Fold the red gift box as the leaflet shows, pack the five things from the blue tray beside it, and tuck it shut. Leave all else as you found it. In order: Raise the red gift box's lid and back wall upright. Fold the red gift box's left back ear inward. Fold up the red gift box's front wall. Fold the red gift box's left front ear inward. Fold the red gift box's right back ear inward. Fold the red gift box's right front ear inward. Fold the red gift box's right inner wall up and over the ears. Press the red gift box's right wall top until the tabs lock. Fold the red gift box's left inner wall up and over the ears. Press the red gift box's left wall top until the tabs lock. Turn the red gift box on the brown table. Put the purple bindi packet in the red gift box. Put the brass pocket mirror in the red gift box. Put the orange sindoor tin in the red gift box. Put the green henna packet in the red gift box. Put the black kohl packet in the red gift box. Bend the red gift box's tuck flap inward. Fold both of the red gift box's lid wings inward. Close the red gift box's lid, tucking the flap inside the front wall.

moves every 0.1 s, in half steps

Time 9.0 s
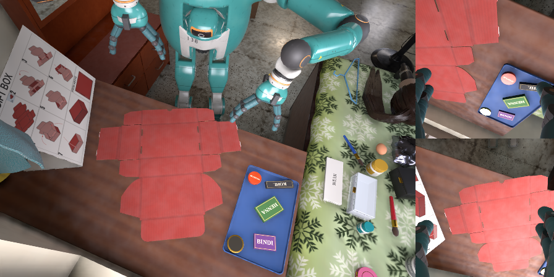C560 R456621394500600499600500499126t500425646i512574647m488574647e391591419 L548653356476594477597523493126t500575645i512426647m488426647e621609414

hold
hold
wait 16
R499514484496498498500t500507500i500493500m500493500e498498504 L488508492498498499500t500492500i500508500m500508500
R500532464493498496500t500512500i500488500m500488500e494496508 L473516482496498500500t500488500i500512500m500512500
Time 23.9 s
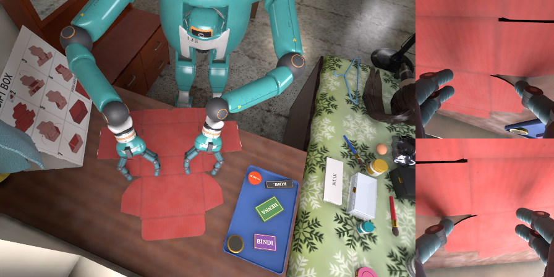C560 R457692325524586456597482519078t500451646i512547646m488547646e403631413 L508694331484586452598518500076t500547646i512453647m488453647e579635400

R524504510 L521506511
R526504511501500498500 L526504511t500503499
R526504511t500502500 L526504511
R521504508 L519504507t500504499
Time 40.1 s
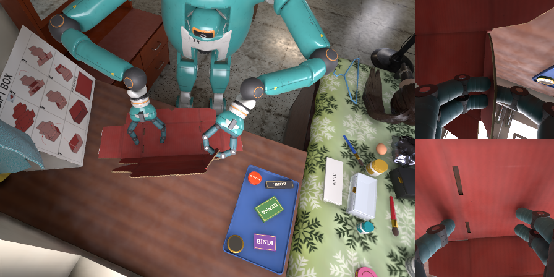C560 R458692359511590457599494512076t500453645i512546646m488546646e390630426 L514668333452560437588532464000t500515630i512498630m488497630e607634407

L498488544487516491500
L501500512499504497500
L504512479512500506500
L507522456520500513500
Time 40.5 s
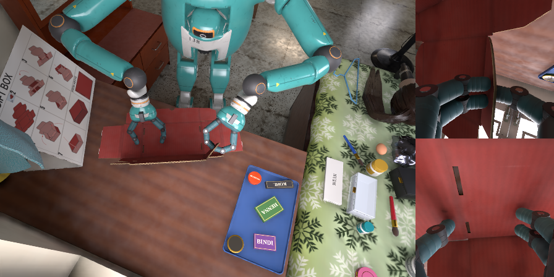C560 R458692359511590457599494512076t500453645i512546646m488546646e391630426 L514666337448559438585529456000t500515630i512499629m488497630e610632408

Rt500498500 L507526447524498514500t500493495i500502499
Ri500506502 L507528447525496517500
L505532451524494519500
L506538454521494520500
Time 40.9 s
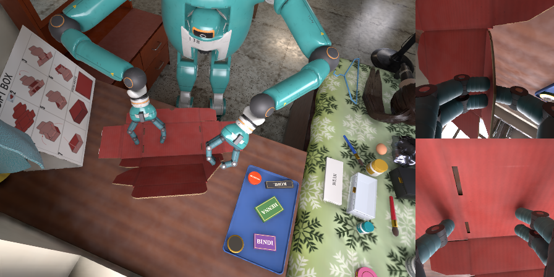C560 R458692359511590457599494513076t500453645i512546647m488546646e390630426 L515673326441562449581548466000t500514629i512498629m488497631e606631405

L507540456521492520500
L506538458520492519500
Ri500507501 L503526472512494511500
hold
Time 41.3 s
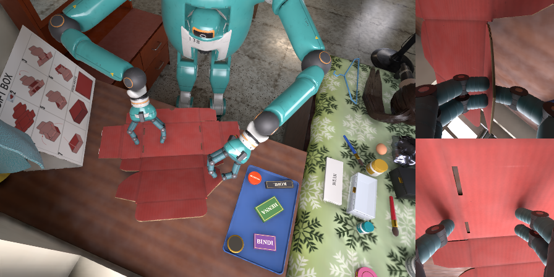C560 R458692359511590457599494513076t500453645i512546647m488546646e390630426 L516679320437562453576560475000t500514629i512497630m488498631e601634403

Rt500499501i500508501
hold
hold
hold
L500502496
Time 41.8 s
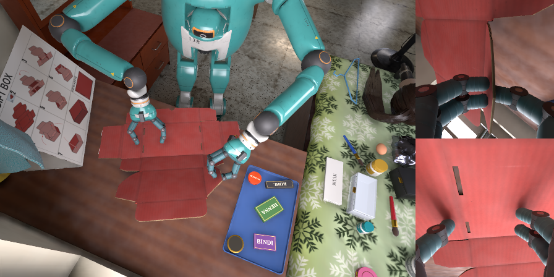C560 R458692359510590457599494512076t500453646i512546647m488546646e390630426 L516679320437562453576560475000t500514629i512497630m488498631e601634403

Rt500498500 L501502494
hold
L500502496i500503500m500504497
hold
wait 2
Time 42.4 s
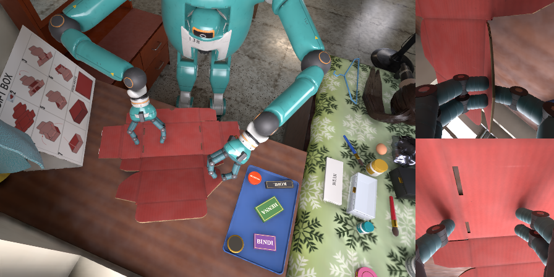C560 R458692359511590457599494512076t500453646i512546647m488546646e390630426 L516679319437562453576560476000t500514629i512497630m488498631e601634403

Lt500496500i500500502m500501500
Lt500507509i500487511m500486511
Lt500532519i500464520m500460520
Rt500498500 Lt500551516i500443515m500447517
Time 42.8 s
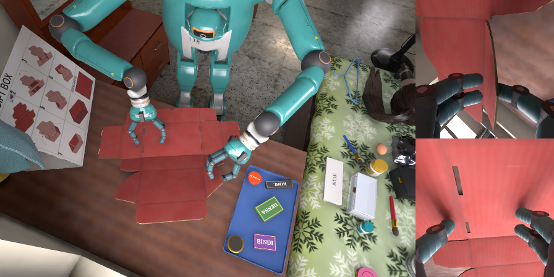C560 R458692359511590457599494512076t500453646i512546647m488546646e390630426 L516679319437561453576560476011t500518635i512490638m488490638e601634403

Lt500547506i500450505m500445504
Rt500497500 Lt500531497i500469497
Li500482496m500481495
Lt500507498i500489497
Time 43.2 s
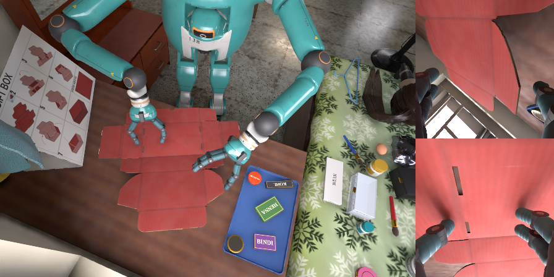C560 R458692359511590457599494513076t500453645i512546647m488546646e390630426 L516679319437562453576560475125t500573646i512433648m488429648e601634403

Ri500508501 Lt500500501
Lt500500501
Lt500501500i500499500
L500502504501504498500t500499500i500502501m500502501
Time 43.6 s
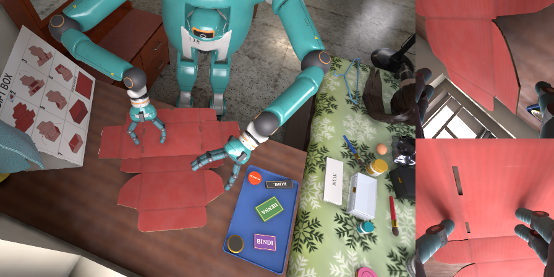C560 R458692359511590457599494513076t500453645i512546647m488546646e390630426 L516679319437562453576560475126t500574646i512426646m488426646e601634403

R502534505 L502500523498516495500t500491503i500508503m500508503
R502536505499502502500 L502500539497528492500t500496499i500505500m500505500
R502536510487502500500i500509501 L501500555497540487500t500498499
R500536513477500497500 L495506549496540489500t500500498i500501498m500501498
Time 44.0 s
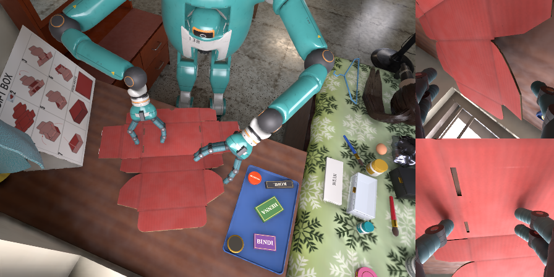C560 R458692359512587452599494513077t500452645i512545646m488546646e389631427 L517678328433565464574554460119t500569646i512432648m488433647e604633405

R499536515473498495500t500499500e483528538 L479524523500528500500t500498499i500503499m500503499
R499536515474496494500i500511501 L462540499506516510500t500497500i500504500m500504500
R501536516476496494500 L454540485508510515500t500496500i500505500m500505500
R501536516478494495500t500500501 L450532484507506517500t500496500i500505500m500505500
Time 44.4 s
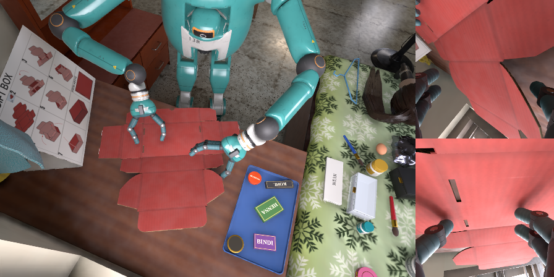C560 R458692360517572433598491515077t500451645i512545647m488546646e385635436 L510684330425562477564559450112t500566646i512436647m488437647e597640404

R503536517479492496500i500511500 L454520485506502514500i500505500m500505500
R501536516484492496500t500501501i500511500 L461508489504502511500t500492500i500505500m500505500
R502534514 L472500493503502508500t500495500i500505500m500505500
Rt500502500 L482494500499506506500t500503500i500505500m500505500
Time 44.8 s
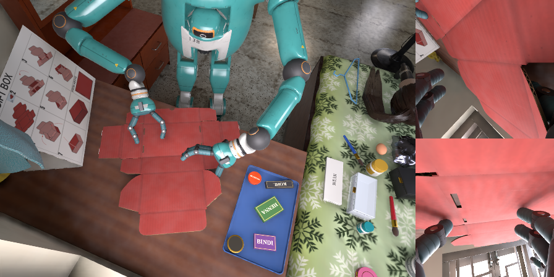C560 R457693361522560423598491520079t500450646i512548647m488546646e383640444 L502686329419555480557566451100t500560646i512443647m488443647e587643403

R503532508506498501500t500504500i500503500m500498500 L492482507495514504500i500505500m500505500e499494497
Rt500508500i500497500m500495500 L498472521487522503500t500503500i500505500m500505500e513492500
Rt500513500i500493500m500492500 L502466539472532497500i500505500m500505500e534494508
Ri500492500m500494500 L505468556460538495500i500505500m500505500e546498515
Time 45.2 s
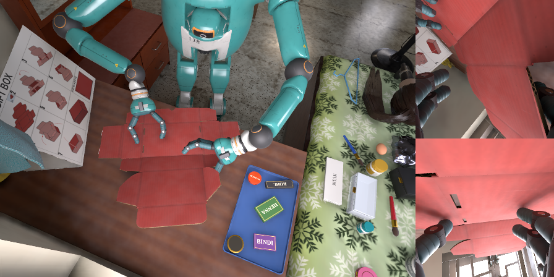C560 R458693361522560423597491520076t500451645i512547647m488542646e383640444 L501681334416553487548561437101t500567645i512449647m488449646e591643403

R502532510t500510500i500494500m500498500 L506474564454542494500i500505500m500505500e548502520
Rt500505500m500502500 L508482560453538492500i500505500m500505500
Rt500502500i500496500m500503500 L505492547458532494500i500505500m500505500
Rt500501500i500497500m500504500 L503498538464526495500i500505500m500505500
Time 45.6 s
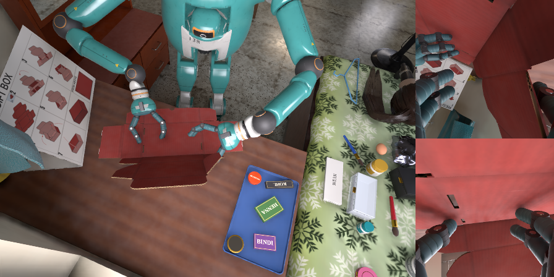C560 R458693361522560423597490521071t500456645i512546646m488541646e383640444 L504677346415553492529533410097t500569644i512454647m488455646e600644408

Rt500501500i500498500 L502502535466524496500i500505500m500505500
Rt500500501m500503500 L501502538464524495500i500505500m500505500
Ri500499500 L499504551464522495500i500505500m500505500
Ri500500501 L496510561464516495500i500505500m500505500
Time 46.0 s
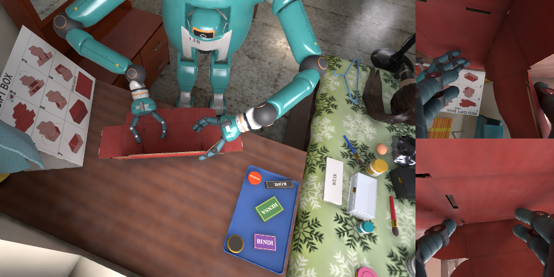C560 R458693361522560423597491521073t500455646i512545646m488544646e383640444 L505677354415553491515507401092t500570644i512460647m488460646e606646413

Rt500499500 L492520565464510495500i500505500m500505500
Rm500501500 L491530563464504495500i500505500m500505500
L492538556464502495500i500505500m500505500e531516536
L492544550466502496500i500505500m500505500
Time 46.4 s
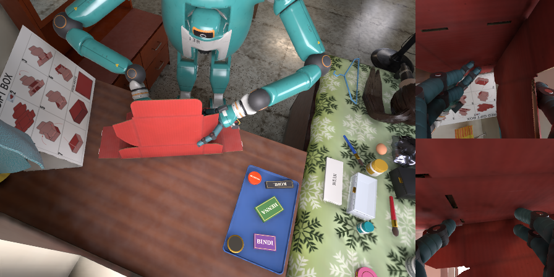C560 R458693361522560423597491521073t500454645i512545646m488545646e383640444 L504682367417551479511478403086t500569644i512466647m488466647e614649421

L494544542470500498500t500479502i500504499m500504499
L495536531477500497500t500467501i500512497m500511497
L496522516t500458498i500519495m500519495
L497508505497500501500t500463494i500520494m500520494
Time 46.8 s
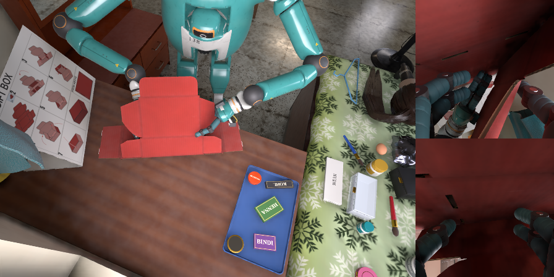C560 R458693361523560423597490521073t500455645i512545646m488545646e383640444 L503688373417548471510462408047t500542646i512478644m488478644e616654427

Lt500472493i500516495m500517495
L499498497509502500500t500473492i500517497m500516497
L503478477527502500500t500482495i500509500m500509500
L506462454539500502500t500491498i500503503m500503503
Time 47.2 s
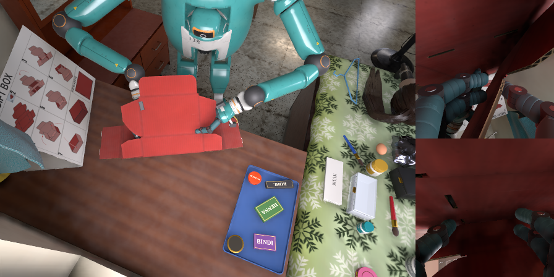C560 R458693362524560424597491523073t500455645i512545646m488545646e383640444 L503686370417549475510468406007t500522642i512498640m488497640e616651423

L508458435547498504500t500499501i500499504m500499504
R495532502512506504500 L509466426547498504500t500503502i500498504
R496530495528510507500 L506478427543496504500t500504503i500488504m500489504
R494530490543512513500 L503492432538492504500t500510503i500475503m500475503
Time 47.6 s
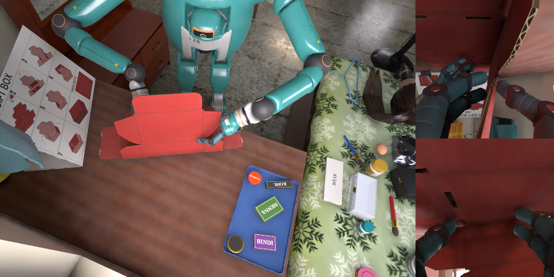C560 R458693362521566428597491521073t500456645i512546646m488545646e383638441 L505678356416553490512501401012t500523644i512494645m488494644e608644413

R495530488545512514500 L501502445528490503500t500510502i500476502m500476502
R494532495528508507500 L499506470514492503500t500507500
L497504492504496500500
Lm500497500
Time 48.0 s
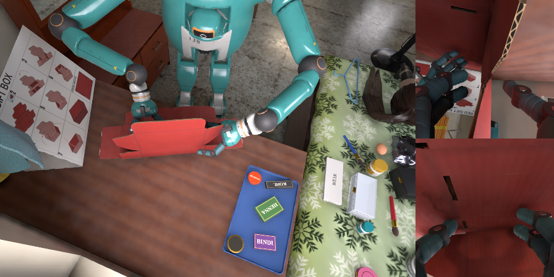C560 R459692360516579440598493516073t500456645i512547646m488545646e386633433 L505678350415552493517515403044t500532645i512471647m488471647e603644410

L499502497
hold
R499502497500500500500 L499502497
hold
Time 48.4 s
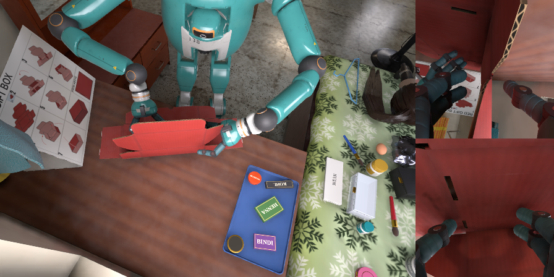C560 R459692361516579440598493517074t500455646i512547646m488545646e386633433 L505679349415553493517515403045t500532645i512470647m488470647e604644410

hold
hold
hold
hold
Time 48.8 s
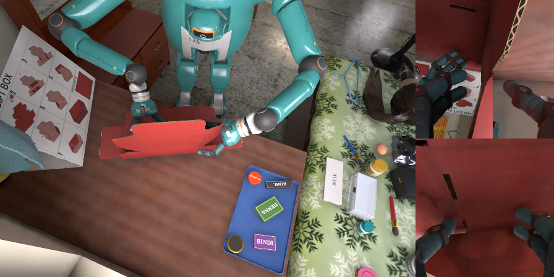C560 R459692360516578440598493517074t500454646i512546647m488545646e386633433 L505678349415553493517514403045t500532645i512470647m488470647e604644410

R496514491531506509500t500499500i500499500m500501500 L500510482514492498500
R495522484559510517500 L504516466526484497500
R496524482563510517500 L507520465525484495500
R496524487557506516500t500497500 L513522475518488487500
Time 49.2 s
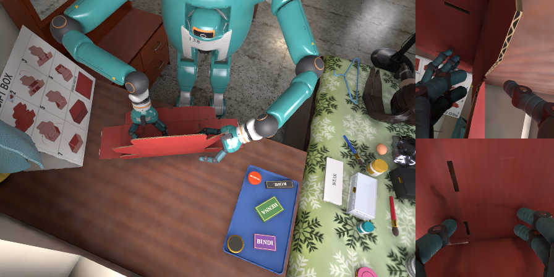C560 R459693358506596472599496510074t500456645i512548646m488545646e394628421 L506681344418556493527528408045t500532645i512470647m488470647e600643407

R495526488554504514500t500496500 L529522492512494468500
R495524488549502514500t500495500i500496501 L547524504508496453500
R495522493531502509500 L546524507508498450500
Rt500494501 L533524506507500452500
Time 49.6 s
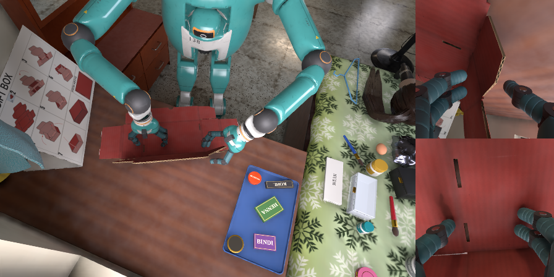C560 R460693357501600501600499509076t500454645i512548646m488545646e407627410 L516686345440580495538523410045t500532645i512470647m488470647e601633403

Ri500495502m500501501 L525522504504500453500e476452472
Rt500495501i500495501 L523522503504500457500
Ri500494501 L516514499503500472500
R493522501
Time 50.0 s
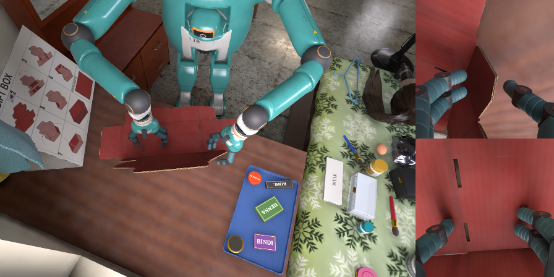C560 R460693357501600500600499509077t500452646i512548646m488545646e407627410 L521690345462593497543514411045t500532645i512470647m488470647e596626399

Ri500493501
Rm500502501
Rt500497500i500493501
hold
Ri500492501
L497500501
Rm500503501
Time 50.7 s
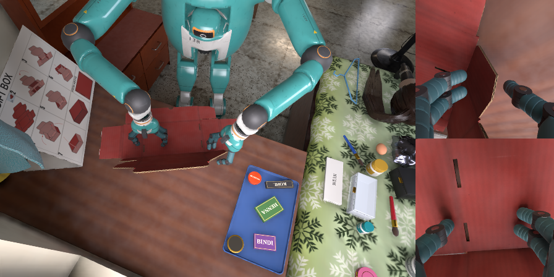C560 R460693357502600500600498509077t500452646i512548647m488545647e407627410 L521690346462593497542514411045t500532645i512470647m488470647e596625398

Rm500503500 L499502497
Ri500491500m500504500
hold
Rt500498499 L499500506504488500500
R493524501m500504500 L502500523511468501500
